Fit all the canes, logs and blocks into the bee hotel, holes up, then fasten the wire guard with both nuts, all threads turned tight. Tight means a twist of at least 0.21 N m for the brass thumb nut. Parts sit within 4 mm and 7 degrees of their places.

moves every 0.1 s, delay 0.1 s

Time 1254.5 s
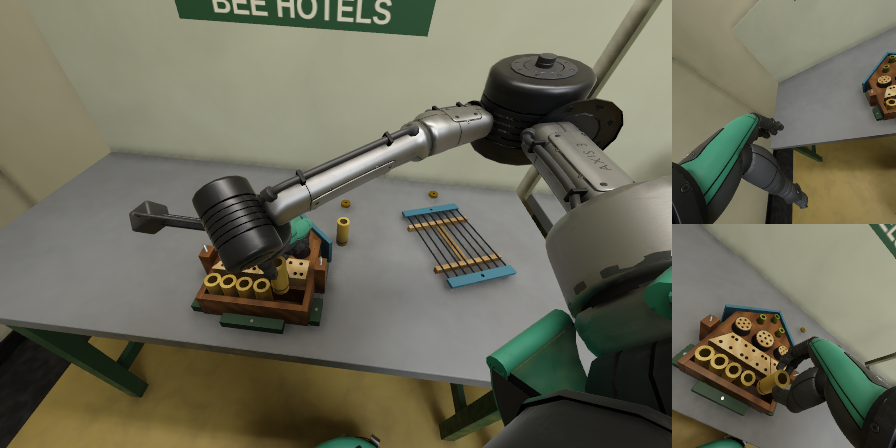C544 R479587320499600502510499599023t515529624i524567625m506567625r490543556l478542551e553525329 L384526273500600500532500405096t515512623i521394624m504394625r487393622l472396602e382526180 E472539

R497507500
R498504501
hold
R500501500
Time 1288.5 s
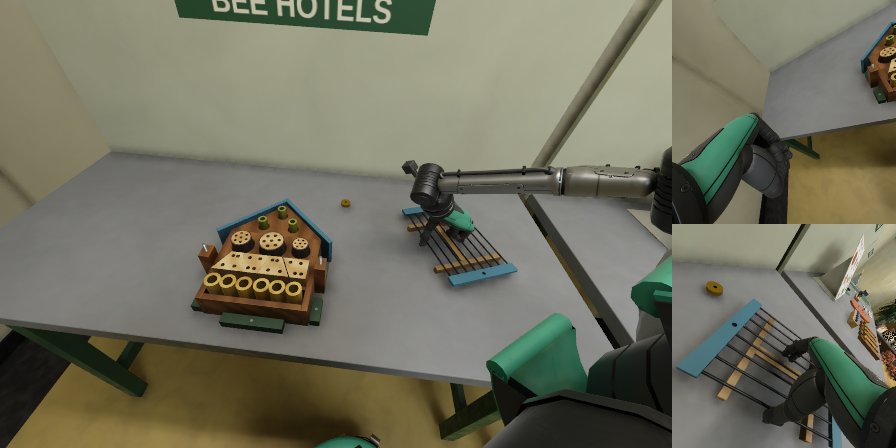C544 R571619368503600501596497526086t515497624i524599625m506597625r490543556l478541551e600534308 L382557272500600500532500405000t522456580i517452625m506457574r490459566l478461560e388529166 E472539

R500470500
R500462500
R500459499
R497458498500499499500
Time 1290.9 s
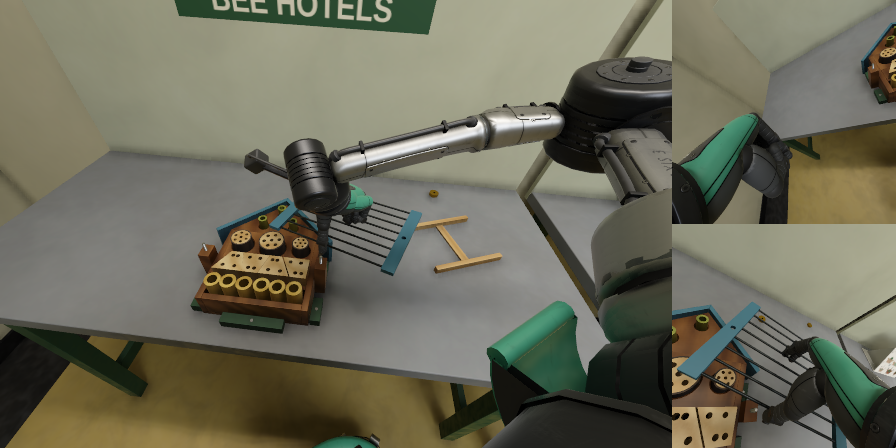C544 R502590342501600503546497589087t515496625i523599626m506597625r490543556l478541551e574524324 L383557272500600500532500405000t522456580i517452625m506457574r490459566l478461560e388529166 E472539

R461498485501486500500
R460499486500487500500
R460500485500488501500
R461500485500489501500e468499504
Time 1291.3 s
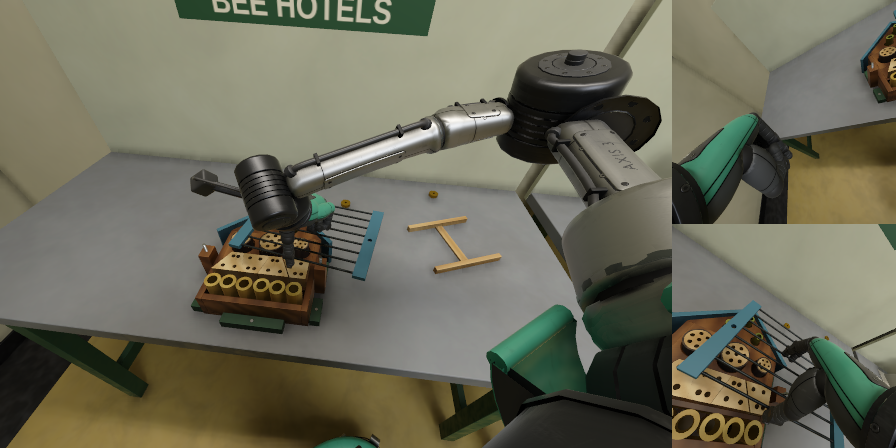C544 R485591336501600503528497596087t515496625i523599626m506597625r490543556l478541551e560524328 L382557272500600500532500405000t522456580i517452625m506457574r490459566l478461560e388529167 E472539

R462501485500489500500e466498502
R464505486500490500500e468501501
R467508488501492501500e469503499
R479510492501495500500
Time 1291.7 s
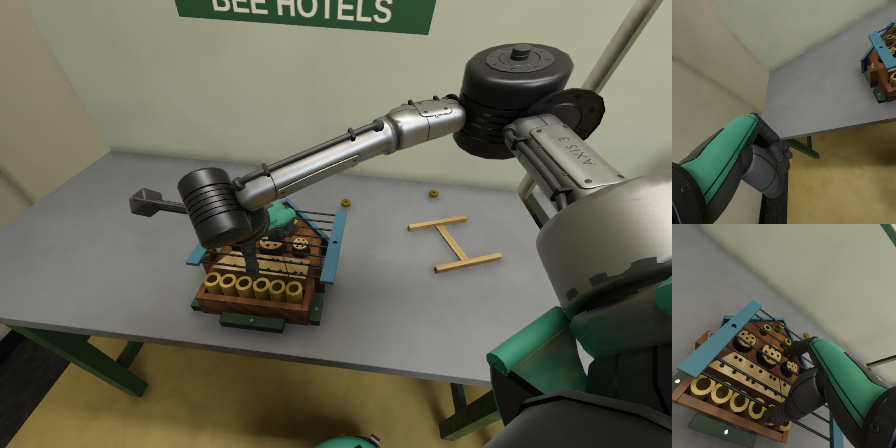C544 R470592330500600503514497599087t515496625i523599626m506597625r490543556l478541551e547523329 L383557272500600500532500405000t522456580i517452625m506457574r490459566l478461560e388529166 E472539

R490508496
R498506499
R500503500500500501500
R500501500
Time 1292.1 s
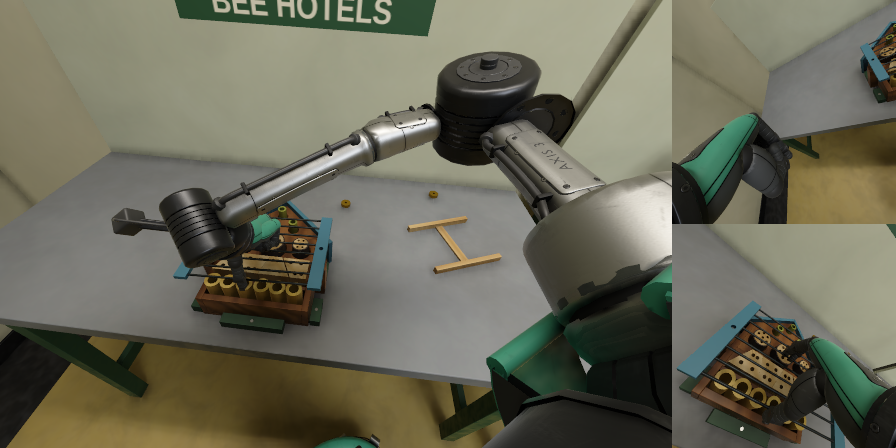C544 R466596328501600504510496599087t515496625i523599626m506597625r490543556l478541551e540525329 L383558272500600500532500405000t522456580i517452625m506457574r490459566l478461560e388529167 E472539

hold
hold
R500499500500500503500
R500500500500500505500
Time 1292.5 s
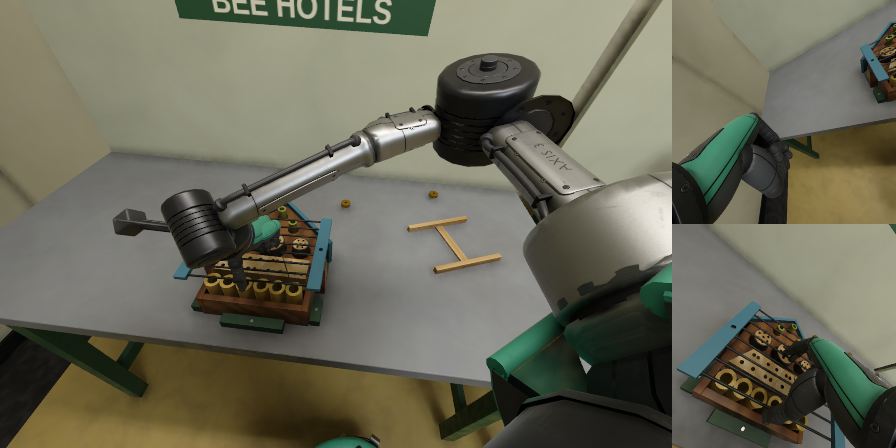C544 R466596328500600503510497599087t515496625i523599626m506597625r490543556l478541551e540526329 L383558272500600500532500405000t522456580i517452625m506457574r490459566l478461560e388529167 E472539

R501501500500500504500
R501502500
R500502500
R500502500
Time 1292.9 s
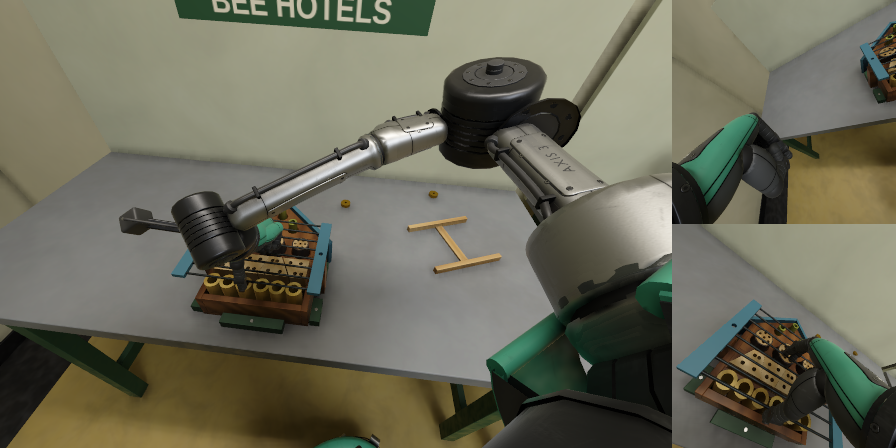C544 R465597329495600503511498599087t515496625i523599626m506597625r490543556l478541551e543527329 L383557272500600500532500405000t522456580i517452625m506457574r490459566l478461560e388529166 E472539

R500502500
R500503500
R500503500
R500503500t499513501i500493501
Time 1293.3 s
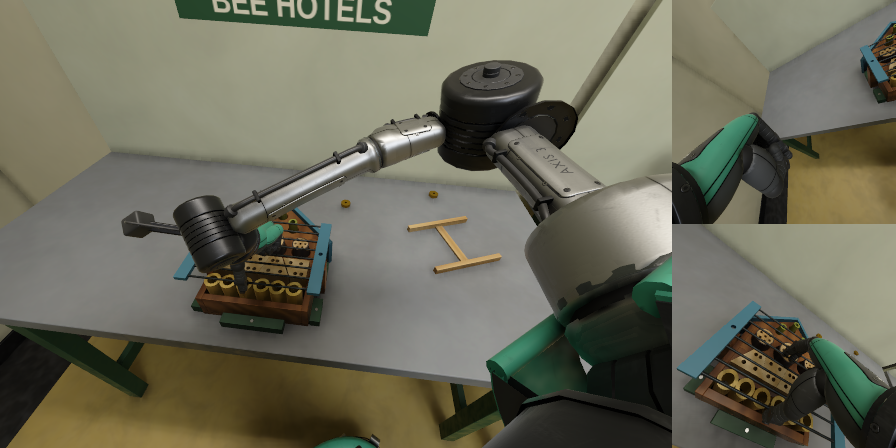C544 R465598329495600503511498599087t515496625i523599626m506597625r490543556l478541551e542527329 L383557272500600500532500405000t522456580i517452625m506457574r490459566l478461560e388529166 E472539

R500503500
R500504499
R500505499
R501505499
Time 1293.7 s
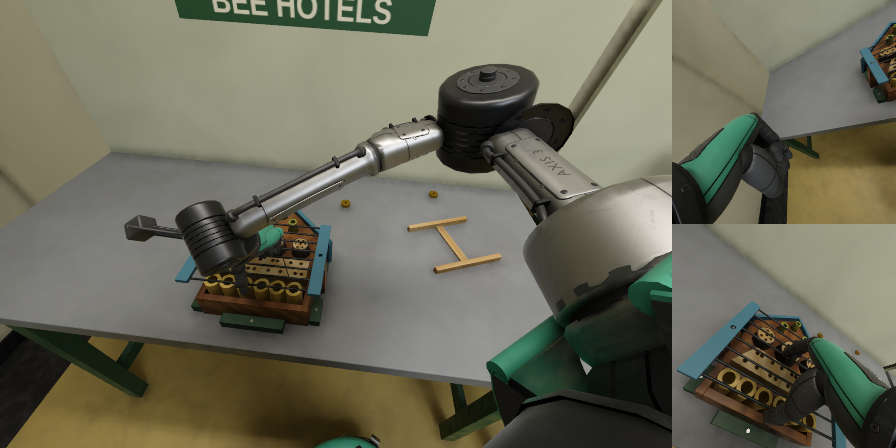C544 R465600329495600503511498599086t514497624i524599625m506597625r490543556l478541551e542528329 L383557272500600500532500405000t522456580i517452625m506457574r490459566l478461560e388529166 E472539

hold
R500500500
Rt501512502
hold
